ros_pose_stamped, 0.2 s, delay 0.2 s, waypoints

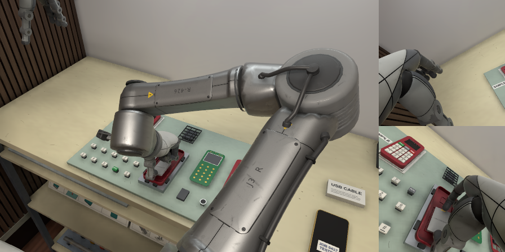R 505 -71 39, 0 0 -100, 98 -18 0, 26, tips 15 22 122, 17 80 123, 7 48 70, -11 45 62. L 595 263 323, 0 0 -100, -100 0 0, 104, tips 9 10 133, 25 -112 135, 7 -113 135, -11 -113 131. Camera 25 -299 628, 73 23 -65, 32 -95 2
right_pose: {position: {x: 0.5046, y: -0.0710, z: 0.0388}, orientation: {x: -0.767, y: -0.641, z: 0.002, w: 0.000}}
right_gripper: {position: 0.0261}
right_thumb: {thumb_x: 0.0150, thumb_y: 0.0217, thumb_z: 0.1218}
right_index: {index_x: 0.0170, index_y: 0.0797, index_z: 0.1235}
right_middle: {middle_x: 0.0068, middle_y: 0.0482, middle_z: 0.0700}
right_ring: {ring_x: -0.0111, ring_y: 0.0454, ring_z: 0.0619}
left_pose: {position: {x: 0.5949, y: 0.2629, z: 0.3233}, orientation: {x: 0.707, y: -0.707, z: 0.000, w: 0.001}}
left_gripper: {position: 0.1037}
left_thumb: {thumb_x: 0.0088, thumb_y: 0.0099, thumb_z: 0.1331}
left_index: {index_x: 0.0249, index_y: -0.1125, index_z: 0.1348}
left_middle: {middle_x: 0.0065, middle_y: -0.1126, middle_z: 0.1353}
left_ring: {ring_x: -0.0113, ring_y: -0.1132, ring_z: 0.1313}

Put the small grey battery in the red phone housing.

right_pose: {position: {x: 0.5047, y: -0.0707, z: 0.0365}, orientation: {x: -0.770, y: -0.638, z: 0.001, w: 0.000}}
right_gripper: {position: 0.0116}
right_thumb: {thumb_x: 0.0147, thumb_y: 0.0256, thumb_z: 0.1217}
right_index: {index_x: 0.0167, index_y: 0.0756, index_z: 0.1217}
right_middle: {middle_x: 0.0068, middle_y: 0.0483, middle_z: 0.0700}
right_ring: {ring_x: -0.0113, ring_y: 0.0447, ring_z: 0.0622}
left_pose: {position: {x: 0.5948, y: 0.2628, z: 0.3233}, orientation: {x: 0.707, y: -0.707, z: 0.000, w: 0.000}}
